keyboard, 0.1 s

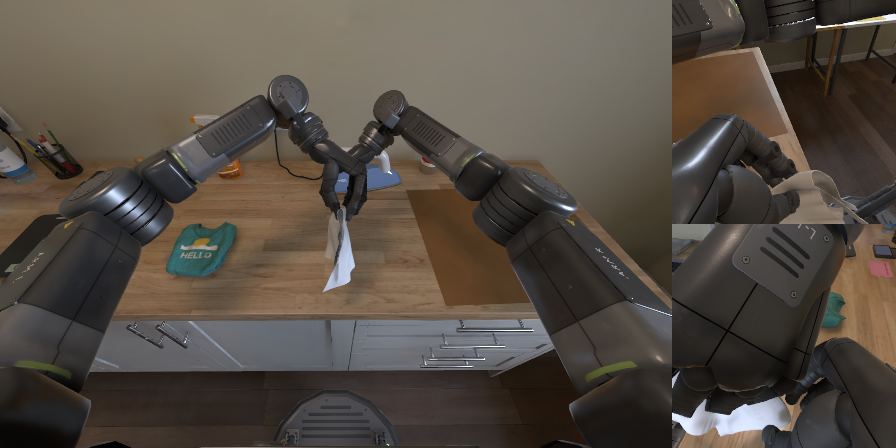R 16 393 409, 0 81 -58, -100 5 8, 28, tips 15 25 124, 21 68 125, 4 68 125, -13 69 122, -28 71 109. L 18 339 332, 0 81 -58, -100 -2 -3, 0, tips 13 -36 124, 23 -51 125, 4 -51 126, -12 -48 122, -28 -49 109. Base. Head 0 48. Camera 1480, 0 74 67, 100 0 0

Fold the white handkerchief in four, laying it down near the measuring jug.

-
